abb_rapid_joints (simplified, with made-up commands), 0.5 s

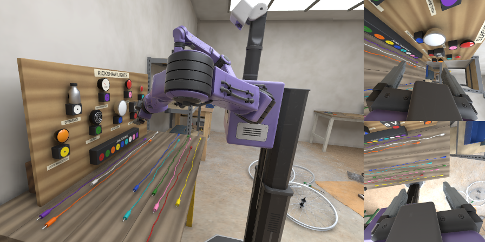R joints 158 47 53 83 69 149 149, 438 -312 509, 0 0 -100, 0 -100 0, 94. L joints 115 55 59 125 20 22 -44, 541 47 275, 64 -68 -37, -7 -53 85, 94. Torso joints 780. Base. Camera 192 827 435, 17 -96 -22, -98 -19 6
T_ROB_R: MoveAbsJ [158.2,47.1,53.4,83.4,68.8,149.2,148.8], v10, fine, tool0;
T_ROB_R: g_MoveTo 94.0;
T_ROB_L: MoveAbsJ [115.2,54.7,59.0,125.0,20.4,21.6,-43.5], v10, fine, tool0;
T_ROB_L: g_MoveTo 94.0;
Set_torso [780.3];
Set_base [0.0,0.0,0.0];

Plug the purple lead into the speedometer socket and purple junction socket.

T_ROB_R: MoveAbsJ [158.1,47.1,53.4,83.4,68.8,149.2,148.8], v10, fine, tool0;
T_ROB_L: MoveAbsJ [111.3,58.6,57.0,131.4,18.9,42.4,-60.5], v200, fine, tool0;
